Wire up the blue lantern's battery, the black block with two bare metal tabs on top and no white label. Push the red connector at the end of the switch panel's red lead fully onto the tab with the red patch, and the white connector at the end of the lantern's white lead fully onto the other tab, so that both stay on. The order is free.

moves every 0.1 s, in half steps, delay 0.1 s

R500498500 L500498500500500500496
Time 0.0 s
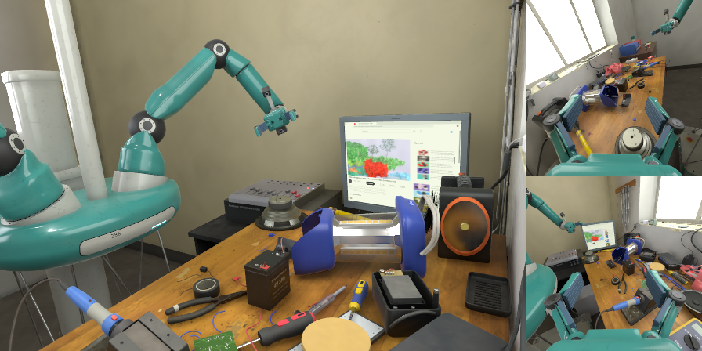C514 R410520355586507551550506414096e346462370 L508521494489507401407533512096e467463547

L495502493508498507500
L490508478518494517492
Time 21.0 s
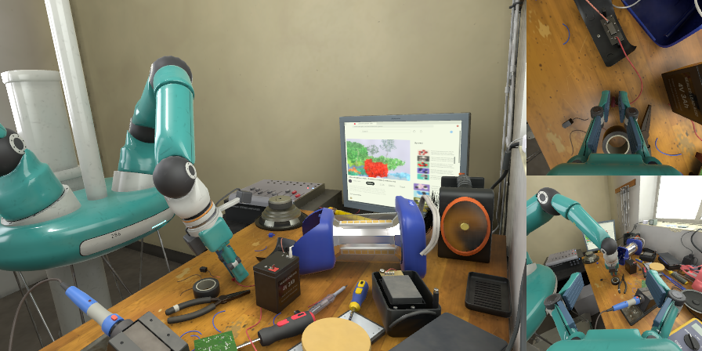C514 R410520355586507551550506414096e346462370 L481584404535591521552500414014e451486447

L499502502500500500493
hold
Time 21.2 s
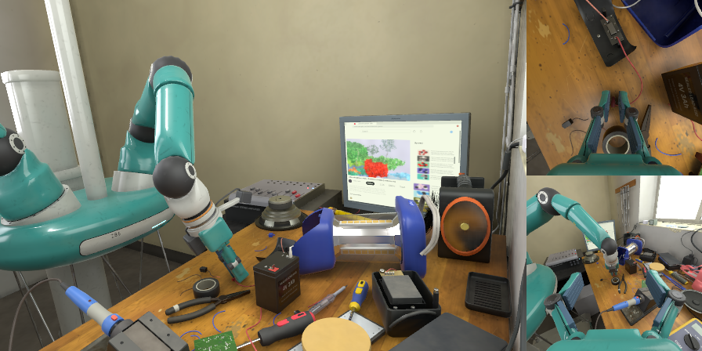C514 R410520355586507551550506414096e346462370 L481584404535591521552500415013e451486447

hold
hold
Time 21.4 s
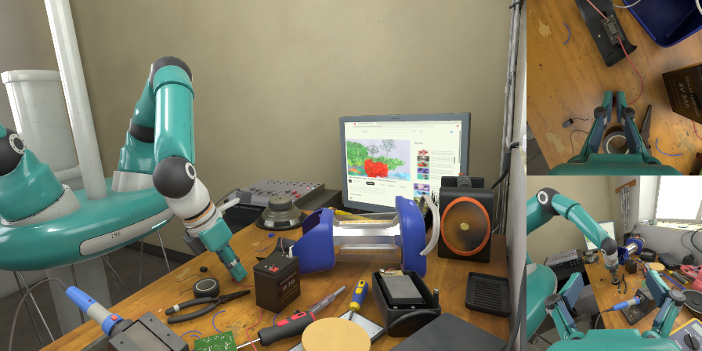C514 R410520355586507551550506414096e346462370 L481584404535591521552500415006e451486447

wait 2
L501480498499514502500
L504458498499528502500
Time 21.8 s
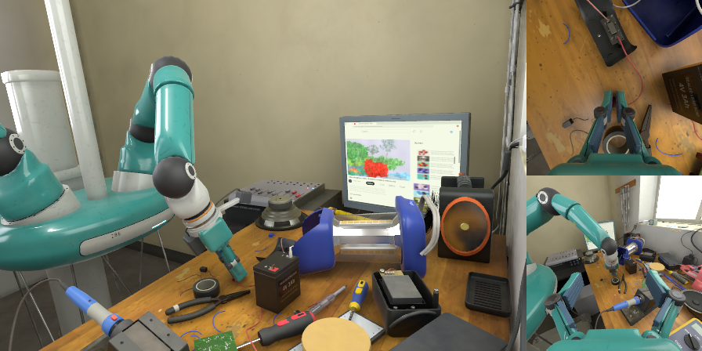C514 R410520355586507551550506414096e346462370 L481584404535591521552500415006e451486447

L505450496499534502500
L506458494499534502500
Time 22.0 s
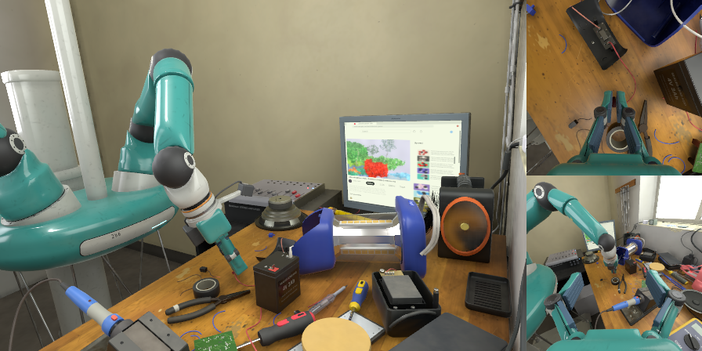C514 R410520355586507551550506414096e346462370 L481579404537592516540500408006e451482449

L510464490500536504500
L511466488500536504500
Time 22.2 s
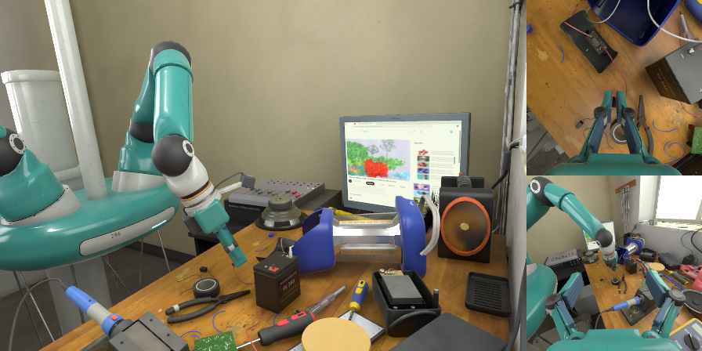C514 R410520355586507551550506414096e346462370 L482575403538592511527500404006e451477452

L510468490499534502500
L510468490498534499500
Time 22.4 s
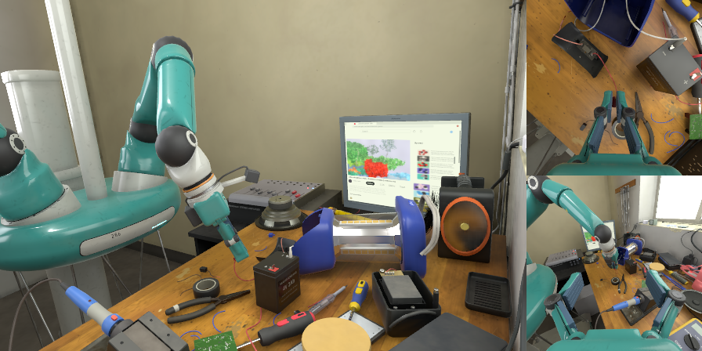C514 R410520355586507551550506414096e346462370 L483572402537593506514500401006e451475454

L510468490498536499500
L513466489499536497500
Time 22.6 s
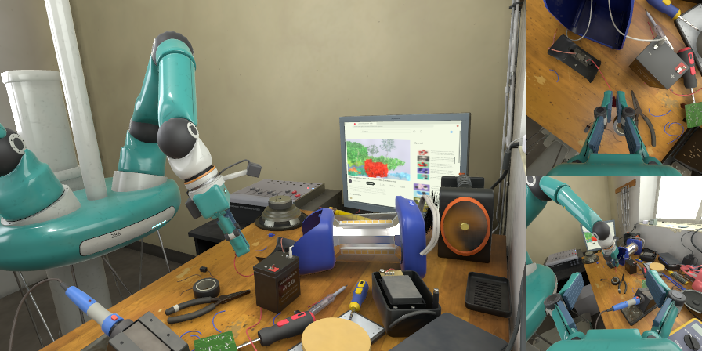C514 R410520355586507551550506414096e346462370 L485569400538592500501500400006e452472456

L513468489499536497500
L514472487499534497500
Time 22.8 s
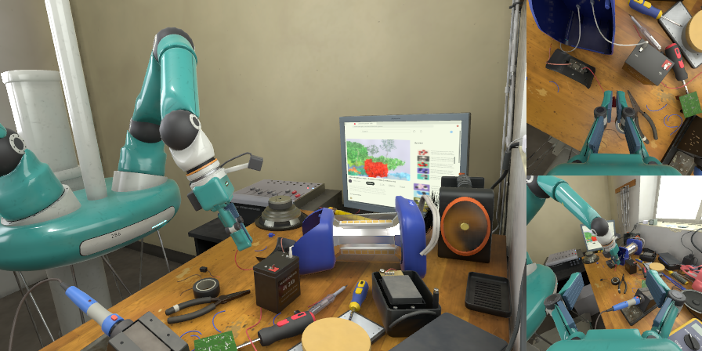C514 R410520355586507551550506414096e346462370 L486565399539592495487500401006e452469459

L516480484499534497500
L520488482498536496500
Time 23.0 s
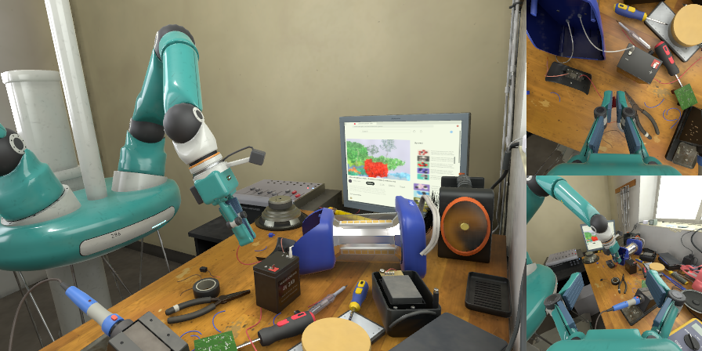C514 R410520355586507551550506414096e346462370 L488563398538592489474500403006e453467461

L524494479497536494500
L525500477497534494500
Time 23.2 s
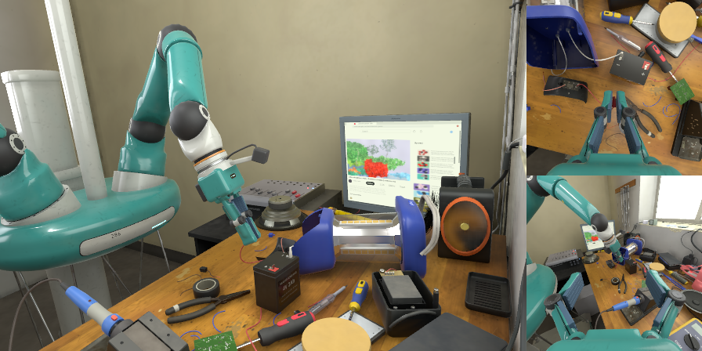C514 R410520355586507551550506414096e346462370 L490562395538591483461499408006e454467462

L524504475497534494500
L524502475497532494500
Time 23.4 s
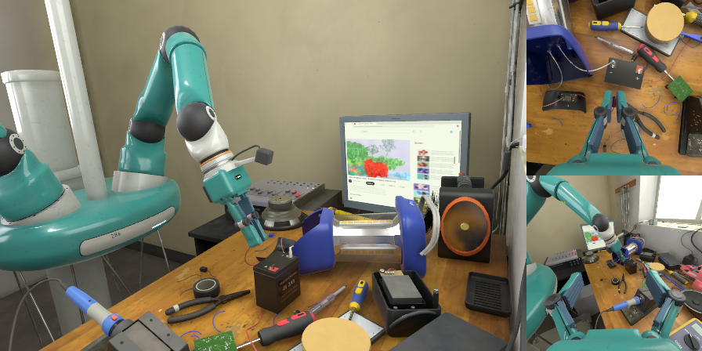C514 R410520355586507551550506414096e346462370 L492562393538590479452500412006e455468463

L515500486498520496500
hold
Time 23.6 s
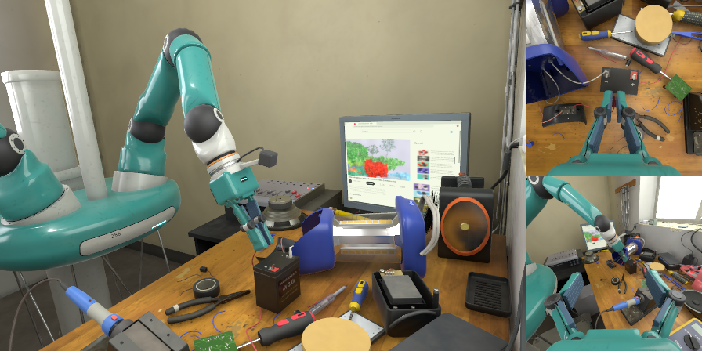C514 R410520355586507551550506414096e346462370 L495563390537589473440500420006e457469463

hold
L498496499498500499500
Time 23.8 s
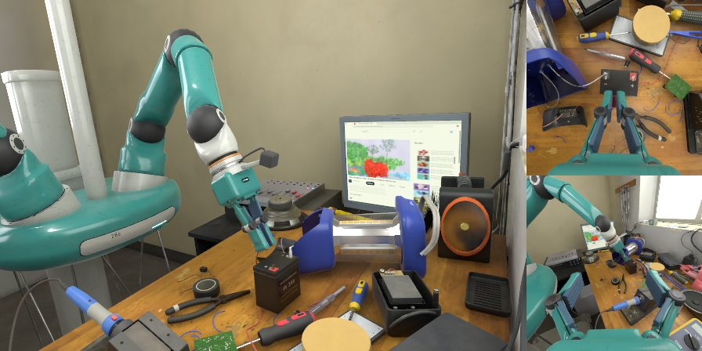C514 R410520355586507551550506414096e346462370 L496563390537589472439500421006e458470463

hold
L499498502
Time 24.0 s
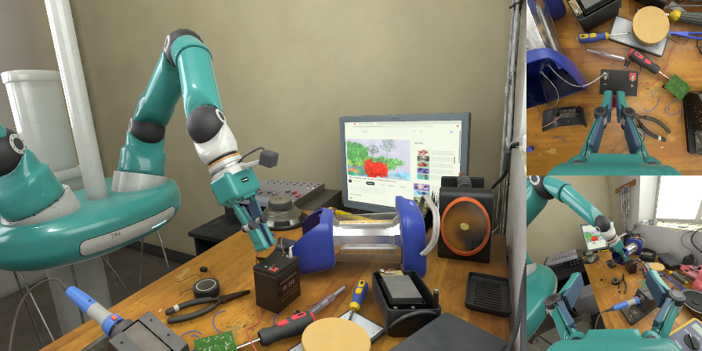C514 R410520355586507551550506414096e346462370 L496563390537589471439500421006e458470463

hold
L500498500
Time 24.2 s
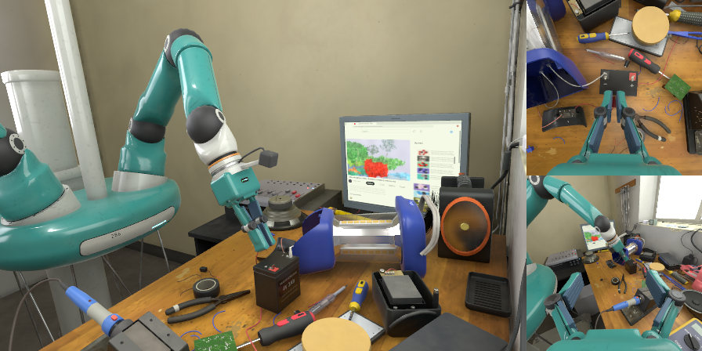C514 R410520355586507551550506414096e346462370 L495563390537588471439500421006e458470463

L504504500
L507512500
